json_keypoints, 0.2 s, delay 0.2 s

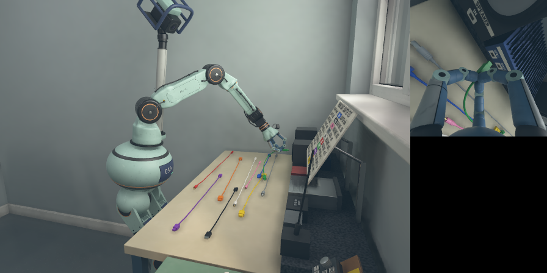R 597 377 68, 62 0 -79, 36 -89 28, 1, tips 0 -9 133, 5 3 131, -8 6 134. Base. Camera 692 -1206 487, -32 92 -21, 95 32 -3
{"arm": {"points": [522.9, 376.2, 162.2, 593.5, 385.9, 65.2, 600.9, 367.6, 70.9], "thumb": [0.0, -9.0, 133.1], "index": [5.4, 3.0, 130.9], "middle": [-7.7, 5.9, 133.5]}, "base": [0.0, 0.0, 0.000]}

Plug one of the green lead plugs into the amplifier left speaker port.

{"arm": {"points": [547.2, 381.9, 147.3, 621.9, 389.5, 53.2, 628.0, 371.3, 58.6], "thumb": [0.0, -1.2, 128.0], "index": [-1.5, -1.0, 125.8], "middle": [2.3, -1.2, 125.4]}, "base": [0.0, -0.1, 0.000]}
